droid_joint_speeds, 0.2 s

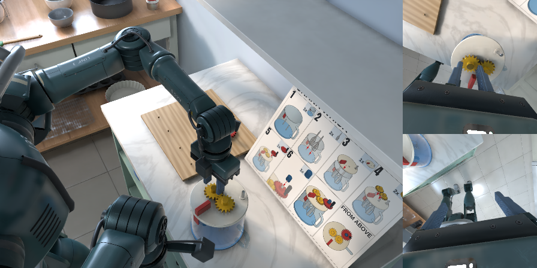R joints -19 133 43 133 -49 74 -119, 292 -197 1142, 0 0 -100, 0 -100 0, 110. L joints 99 21 -96 91 -83 87 -81, 469 46 1032, 1 0 -100, 49 -87 0, 32. Torso joints 437. Base. Camera 315 -424 1746, 17 65 -74, 97 -25 0

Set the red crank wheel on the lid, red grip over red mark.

[-0.01, 0.02, 0.00, -0.01, 0.00, -0.01, 0.00, 0.00, 0.16, 0.22, -0.09, 0.00, 0.05, 0.02, 0.28, 0.70, 0.002, 0.000, 0.000, 0.00]
